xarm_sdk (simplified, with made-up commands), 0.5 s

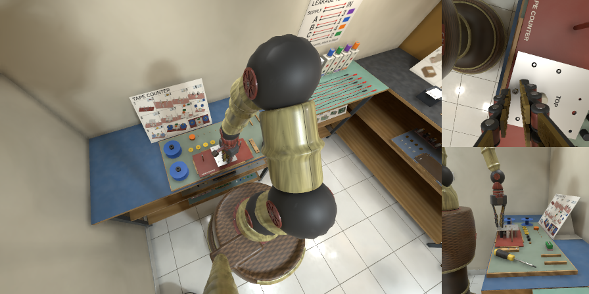R 355 -55 902, 0 0 -100, 98 20 0, 14. Camera 33 160 1728, 43 -23 -87, -47 -88 0
arm.set_servo_cartesian([355.2, -55.1, 902.0, -179.9, 0.2, 101.5])
arm.set_gripper_position(88)

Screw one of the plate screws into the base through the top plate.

arm.set_servo_cartesian([357.5, -51.5, 901.5, -179.8, 0.1, 169.4])
